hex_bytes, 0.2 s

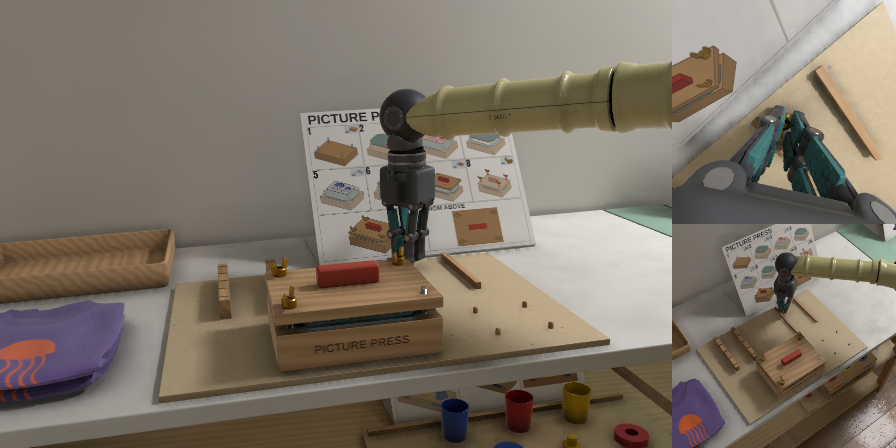R 111 336 1054, 0 100 0, 70 -1 -71, 11. Base. Camera 376, -1 26 97, 100 4 0

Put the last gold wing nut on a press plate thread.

800800800800800800FFF800800800
